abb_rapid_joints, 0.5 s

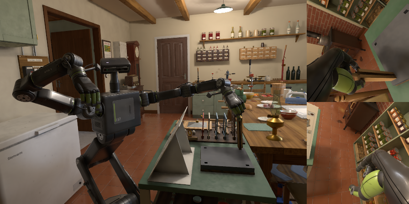R joints 10 116 25 110 111 -79 30, 375 -358 352, 0 0 -100, 100 0 0, 22, tips 15 21 124, 15 72 125, 6 43 74, -10 40 66, -21 39 60. L joints 102 46 -90 57 105 -59 -51, 672 343 213, 33 22 -92, -59 80 -3, 9, tips 14 -31 125, 15 -65 125, 7 -44 69, -10 -41 61, -22 -40 55. Torso joints 307. Base. Camera 1118 -759 514, -70 70 -17, 71 70 -4
T_ROB_R: MoveAbsJ [10.2,116.0,25.3,110.4,110.6,-78.7,29.9], vmax, fine, tool0;
T_ROB_R: g_MoveTo 21.6;
T_ROB_R: Set_thumb [14.6,21.1,124.2];
T_ROB_R: Set_index [15.2,72.0,125.1];
T_ROB_R: Set_middle [6.0,43.5,74.4];
T_ROB_R: Set_ring [-10.0,40.1,65.9];
T_ROB_R: Set_little [-21.3,39.3,59.5];
T_ROB_L: MoveAbsJ [102.5,45.7,-90.4,57.2,104.6,-59.1,-51.5], vmax, fine, tool0;
T_ROB_L: g_MoveTo 8.5;
T_ROB_L: Set_thumb [14.2,-30.9,124.6];
T_ROB_L: Set_index [15.4,-65.0,125.3];
T_ROB_L: Set_middle [6.7,-43.8,68.6];
T_ROB_L: Set_ring [-9.8,-40.7,60.6];
T_ROB_L: Set_little [-21.6,-40.0,54.7];
Set_torso [307.0];
Set_base [0.0,0.0,0.0];

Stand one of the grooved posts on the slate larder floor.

T_ROB_R: MoveAbsJ [10.1,116.0,25.3,110.4,110.6,-78.6,29.9], vmax, fine, tool0;
T_ROB_R: Set_thumb [14.8,21.0,124.2];
T_ROB_R: Set_index [15.0,72.2,125.1];
T_ROB_R: Set_middle [6.0,43.5,74.5];
T_ROB_R: Set_ring [-10.1,40.1,65.9];
T_ROB_R: Set_little [-21.0,39.3,59.7];
T_ROB_L: MoveAbsJ [101.4,43.6,-89.6,52.6,105.7,-60.1,-54.9], vmax, fine, tool0;
T_ROB_L: g_MoveTo 0.0;
T_ROB_L: Set_thumb [14.7,-35.8,123.5];
T_ROB_L: Set_index [15.3,-60.7,124.2];
T_ROB_L: Set_middle [6.6,-43.7,68.6];
T_ROB_L: Set_ring [-9.8,-40.8,60.5];
T_ROB_L: Set_little [-21.3,-40.0,54.6];
Set_base [0.0,0.1,0.0];
